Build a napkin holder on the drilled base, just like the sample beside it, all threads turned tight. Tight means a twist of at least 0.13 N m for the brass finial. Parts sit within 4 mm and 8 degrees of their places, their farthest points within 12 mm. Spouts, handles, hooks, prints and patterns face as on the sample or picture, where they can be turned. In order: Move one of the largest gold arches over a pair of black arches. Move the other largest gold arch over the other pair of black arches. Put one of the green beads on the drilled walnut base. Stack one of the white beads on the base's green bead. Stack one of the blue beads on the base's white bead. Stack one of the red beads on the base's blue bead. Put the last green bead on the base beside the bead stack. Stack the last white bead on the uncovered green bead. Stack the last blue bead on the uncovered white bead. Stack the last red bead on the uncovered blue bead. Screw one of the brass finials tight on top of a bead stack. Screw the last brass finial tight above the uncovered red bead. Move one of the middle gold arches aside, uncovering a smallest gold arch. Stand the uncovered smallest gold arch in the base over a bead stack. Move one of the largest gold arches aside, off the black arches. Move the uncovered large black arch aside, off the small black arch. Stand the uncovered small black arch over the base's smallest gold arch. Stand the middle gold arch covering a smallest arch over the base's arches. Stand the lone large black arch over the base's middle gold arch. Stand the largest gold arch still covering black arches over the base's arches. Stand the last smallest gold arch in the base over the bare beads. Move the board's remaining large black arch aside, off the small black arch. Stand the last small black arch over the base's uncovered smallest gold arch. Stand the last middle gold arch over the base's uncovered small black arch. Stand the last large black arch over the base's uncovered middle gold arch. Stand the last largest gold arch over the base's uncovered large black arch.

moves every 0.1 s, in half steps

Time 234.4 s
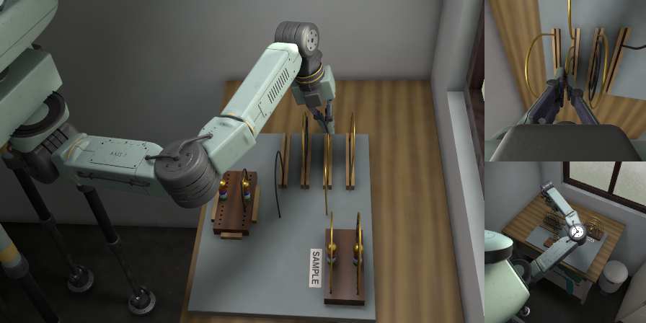C547 R524745498524597497404524511002e456699428

hold
hold
R500492500
R500478500
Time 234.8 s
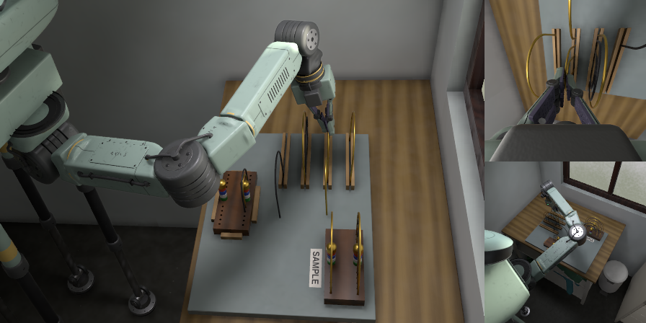C547 R524743498524597497404524511002e456699428

R496456501500502500500
R489436502e495476505
R480418500502504500500
R474410497502506500500
